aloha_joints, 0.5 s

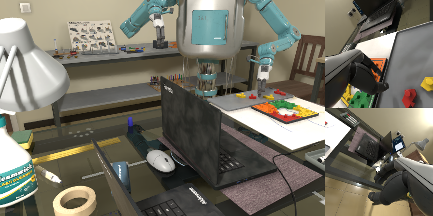R joints 36 46 -23 131 46 -94 33, 439 -230 290, 0 0 -100, 97 26 0, 31, tips 15 24 124, 24 70 125, 6 70 125. L joints 8 46 -33 111 18 -56 39, 414 261 52, -1 -1 -100, -99 11 1, 12, tips 15 -28 125, 15 -66 126, 6 -44 74. Torso joints 363. Base. Camera 1711 6 469, -91 -16 -37, -17 99 -1
[0.132, 0.795, -0.569, 1.943, 0.307, -0.970, 0.676, 0.12, 0.015, -0.028, 0.125, 0.015, -0.066, 0.126, 0.006, -0.044, 0.074, 0.626, 0.807, -0.410, 2.286, 0.798, -1.637, 0.569, 0.33, 0.015, 0.024, 0.124, 0.024, 0.070, 0.125, 0.006, 0.070, 0.125, 0.363, 0.000, 0.000, 0.000]

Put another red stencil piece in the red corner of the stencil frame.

[0.204, 1.023, -0.789, 1.976, 0.690, -0.652, 0.159, 0.12, 0.016, -0.028, 0.125, 0.015, -0.066, 0.126, 0.006, -0.044, 0.074, 0.626, 0.806, -0.411, 2.286, 0.798, -1.638, 0.570, 0.33, 0.015, 0.024, 0.124, 0.024, 0.070, 0.125, 0.006, 0.070, 0.125, 0.363, 0.000, 0.000, 0.000]
